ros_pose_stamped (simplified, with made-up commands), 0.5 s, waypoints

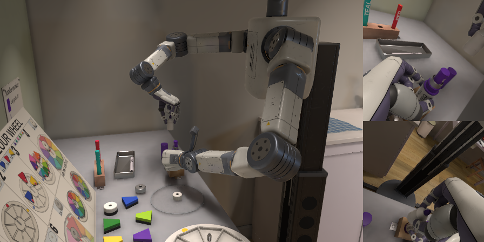R 428 -51 205, 0 0 -100, -100 -7 0, 10, tips 15 30 124, 16 65 125, 7 45 63, -10 43 56, -22 42 51. L 407 10 76, -13 -89 -44, -99 15 0, 11, tips 15 -29 124, 15 -67 125, 7 -44 63, -10 -42 57, -22 -42 51. Camera 386 1118 568, 0 -95 -30, -100 0 0
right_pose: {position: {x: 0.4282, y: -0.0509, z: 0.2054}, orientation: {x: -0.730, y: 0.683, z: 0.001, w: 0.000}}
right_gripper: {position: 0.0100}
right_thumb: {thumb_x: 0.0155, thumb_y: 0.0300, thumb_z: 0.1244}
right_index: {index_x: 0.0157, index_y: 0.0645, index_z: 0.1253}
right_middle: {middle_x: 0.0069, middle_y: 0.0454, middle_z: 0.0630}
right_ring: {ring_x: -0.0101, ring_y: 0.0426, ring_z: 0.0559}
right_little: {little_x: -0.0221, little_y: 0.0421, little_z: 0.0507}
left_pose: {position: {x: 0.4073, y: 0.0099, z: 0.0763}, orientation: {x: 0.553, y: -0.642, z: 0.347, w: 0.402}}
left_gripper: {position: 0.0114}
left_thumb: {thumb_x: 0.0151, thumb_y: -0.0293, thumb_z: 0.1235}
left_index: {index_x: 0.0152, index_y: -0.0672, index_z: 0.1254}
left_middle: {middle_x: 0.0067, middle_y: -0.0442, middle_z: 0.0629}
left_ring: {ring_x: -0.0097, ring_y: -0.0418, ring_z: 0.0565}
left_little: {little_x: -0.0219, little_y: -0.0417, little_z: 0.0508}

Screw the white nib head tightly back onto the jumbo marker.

right_pose: {position: {x: 0.4101, y: -0.0007, z: 0.1944}, orientation: {x: -0.835, y: 0.551, z: 0.001, w: 0.001}}
right_gripper: {position: 0.0000}
right_thumb: {thumb_x: 0.0185, thumb_y: 0.0470, thumb_z: 0.1194}
right_index: {index_x: 0.0174, index_y: 0.0479, index_z: 0.1202}
right_middle: {middle_x: 0.0069, middle_y: 0.0446, middle_z: 0.0635}
right_ring: {ring_x: -0.0106, ring_y: 0.0421, ring_z: 0.0562}
right_little: {little_x: -0.0216, little_y: 0.0417, little_z: 0.0508}
left_pose: {position: {x: 0.4070, y: 0.0101, z: 0.0767}, orientation: {x: 0.553, y: -0.642, z: 0.347, w: 0.402}}
left_gripper: {position: 0.0000}
left_thumb: {thumb_x: 0.0201, thumb_y: -0.0686, thumb_z: 0.1047}
left_index: {index_x: 0.0234, index_y: -0.0235, index_z: 0.1023}
left_middle: {middle_x: 0.0067, middle_y: -0.0445, middle_z: 0.0628}
left_ring: {ring_x: -0.0107, ring_y: -0.0428, ring_z: 0.0555}
left_little: {little_x: -0.0216, little_y: -0.0419, little_z: 0.0505}
